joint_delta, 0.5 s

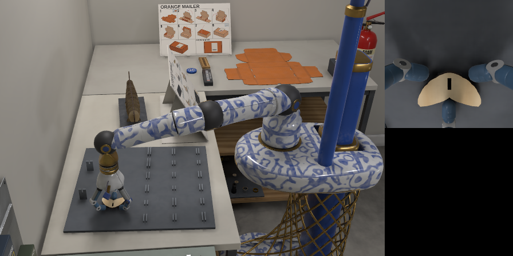R joints -34 79 -52 40 54 76 35, 671 209 16, 0 1 -100, 84 -54 -1, 51, tips 0 -34 135, 29 17 134, -29 17 135. Torso joints 580. Base. Camera 515 1355 1030, -8 -84 -53, -100 9 1

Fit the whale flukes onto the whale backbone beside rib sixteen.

R499500500501500499500490t500506498i496497498m504498498 B500500500
